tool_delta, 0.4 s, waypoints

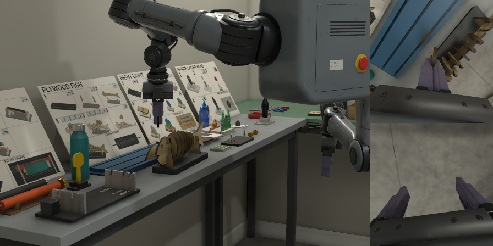R 496 509 2098, -4 100 8, 28 -6 96, 94. L -88 309 1951, -1 100 6, 100 0 6, 5. Base. Camera 1321, 0 16 99, 100 1 0

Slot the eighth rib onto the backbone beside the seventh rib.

R500500500 L533561502503500443495 B500500500
